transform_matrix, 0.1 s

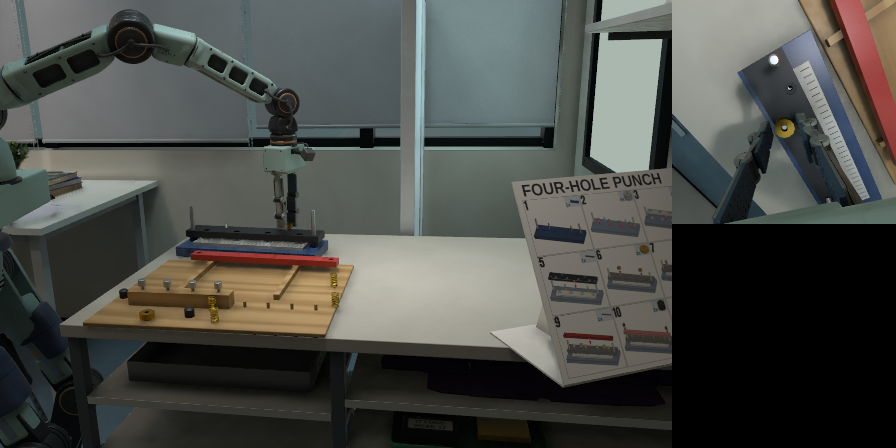R 662 132 82, 0 0 -100, -52 -85 0, 35. Base. Camera 684 -1317 439, 6 97 -25, 100 -7 -2
matrix: 0.854 -0.520 0.001 0.662 -0.520 -0.854 0.001 0.132 0.000 -0.002 -1.000 0.082; gripper: 0.035
base: 0.000 0.000 0.000

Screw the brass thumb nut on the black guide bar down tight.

matrix: 0.996 -0.093 0.000 0.662 -0.093 -0.996 0.002 0.132 0.000 -0.002 -1.000 0.082
